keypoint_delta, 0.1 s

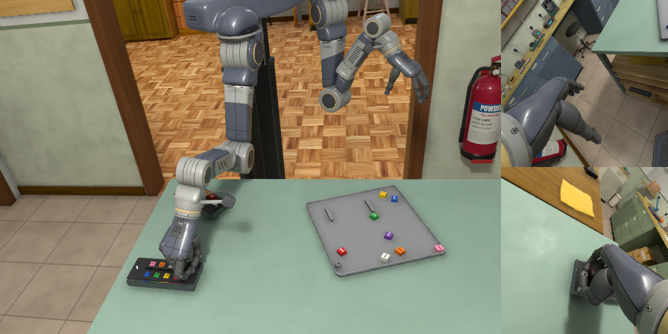R -233 748 703, 1 100 0, -45 1 -89, 2, tips 18 34 106, 18 59 108, 7 44 66, -10 40 59, -21 39 53. L 419 637 1274, 0 100 0, -73 0 69, 96, tips 15 12 123, 21 -106 124, 4 -106 125, -13 -107 122, -28 -104 102. Base. Camera 775, -7 55 83, 99 12 0

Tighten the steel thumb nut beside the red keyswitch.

R500501502504500490496500508t500504498i501493496m500500497r500501499l500501498 L500500500 B500500500
